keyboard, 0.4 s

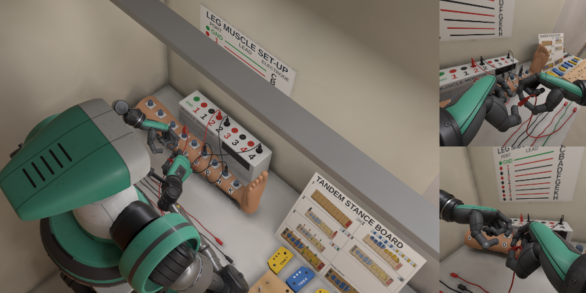R -93 1419 956, -36 66 67, 67 -32 67, 1, tips 17 33 107, 20 54 109, 7 44 66, -10 40 58, -21 40 53. L -106 1406 975, 29 72 -63, -91 1 -42, 12, tips 18 -28 107, 18 -66 108, 7 -44 74, -10 -41 64, -22 -40 58. Base. Camera 2420, 5 81 58, 100 -6 0

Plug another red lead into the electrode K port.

R> d57 r13 s7 k10 q1 l6 x1 thumb 0 4 -3 index 1 -3 -3 middle 0 0 -2 ring 0 2 -1 little 0 1 -1 L> a26 f24 w19 i12 q2 ring 0 1 2 little 0 1 2
